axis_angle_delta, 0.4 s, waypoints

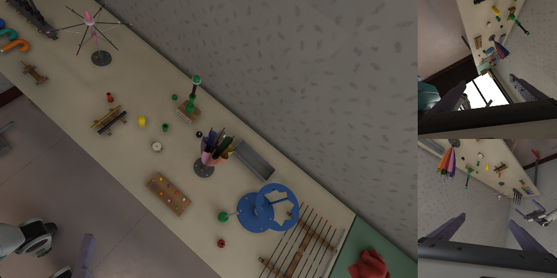R 365 -133 545, 61 72 -33, -77 64 -2, 128. L 350 270 410, 47 -81 -35, 85 30 43, 128. Base. Camera 503 -233 935, 39 19 -90, 76 -62 19

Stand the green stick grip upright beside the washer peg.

right position: 0.0 0.0 0.0
left position: 0.0 0.0 0.0
base: 2.9 0.0 0.1
